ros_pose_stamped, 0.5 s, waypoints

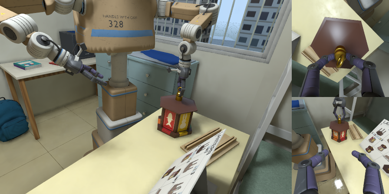R 293 -223 337, 17 80 -57, 98 -21 0, 62, tips 0 -40 146, 0 39 147. L 365 180 224, 1 1 -100, -83 55 0, 25, tips 0 21 145, 0 -21 145. Base. Camera 914 -453 597, -72 53 -45, 56 82 7
right_pose: {position: {x: 0.2935, y: -0.2231, z: 0.3374}, orientation: {x: -0.689, y: -0.557, z: -0.360, w: 0.292}}
right_gripper: {position: 0.0618}
right_thumb: {thumb_x: 0.0000, thumb_y: -0.0398, thumb_z: 0.1461}
right_index: {index_x: 0.0000, index_y: 0.0386, index_z: 0.1466}
left_pose: {position: {x: 0.3651, y: 0.1796, z: 0.2243}, orientation: {x: -0.474, y: 0.881, z: 0.002, w: 0.007}}
left_gripper: {position: 0.0246}
left_thumb: {thumb_x: 0.0000, thumb_y: 0.0206, thumb_z: 0.1449}
left_index: {index_x: 0.0000, index_y: -0.0206, index_z: 0.1455}
base: {forward: 0.0000, left: 0.0000, turn_left: 0.000}

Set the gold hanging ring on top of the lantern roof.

right_pose: {position: {x: 0.2934, y: -0.2230, z: 0.3374}, orientation: {x: -0.689, y: -0.558, z: -0.359, w: 0.291}}
right_gripper: {position: 0.0626}
right_thumb: {thumb_x: 0.0000, thumb_y: -0.0399, thumb_z: 0.1461}
right_index: {index_x: 0.0000, index_y: 0.0397, index_z: 0.1466}
left_pose: {position: {x: 0.3647, y: 0.1798, z: 0.2220}, orientation: {x: 0.042, y: 0.999, z: 0.006, w: 0.004}}
left_gripper: {position: 0.0101}
left_thumb: {thumb_x: 0.0000, thumb_y: 0.0104, thumb_z: 0.1416}
left_index: {index_x: 0.0000, index_y: -0.0057, index_z: 0.1405}
